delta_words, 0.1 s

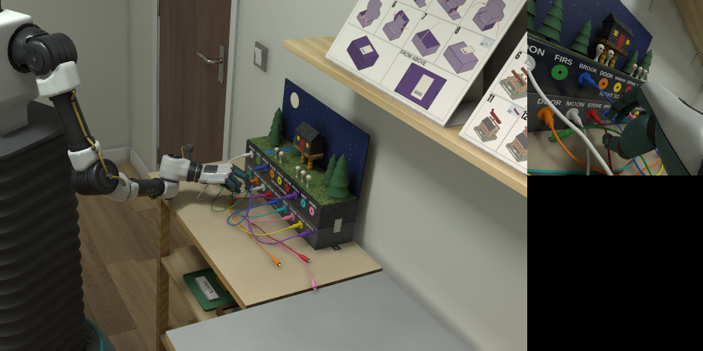R 13 1003 1784, 71 69 13, 70 -67 -26, 22, tips 15 28 124, 23 65 125, 6 66 125, -10 40 66, -21 39 60. Base. Camera 1067, 4 47 88, 100 -8 0

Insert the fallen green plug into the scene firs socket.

R right 3 down 3 open 1t500500500i500500500m500500500l500500500 B500500500
